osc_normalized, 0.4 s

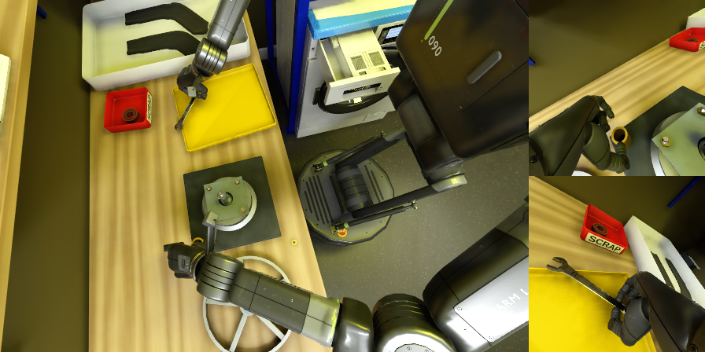R 557 -345 14, 0 0 -100, 83 -56 0, 2, tips 18 34 106, 18 57 108, 7 45 65, -10 42 58, -22 41 52. L 617 142 63, -3 -30 -95, -98 18 -3, 30, tips 16 -16 107, 16 -79 108, 6 -43 74, -10 -40 66, -21 -39 59. Base. Camera 412 222 710, -2 -31 -95, -97 23 -6

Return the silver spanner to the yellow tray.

[-0.010, -0.001, 0.005, -0.005, 0.001, 0.142, 0.99, 0.000, 0.000, 0.000, 0.000, 0.000, 0.000, 0.000, 0.000, 0.000, 0.000, 0.000, 0.000, 0.000, 0.000, 0.000, 0.000, 0.000, 0.000, 0.000, 0.000, 0.000, 0.37, 0.000, 0.000, 0.000, 0.000, 0.000, 0.000, 0.000, 0.000, 0.000, 0.000, 0.000, 0.000, 0.000, 0.000, 0.000, 0.000, 0.000, 0.000]
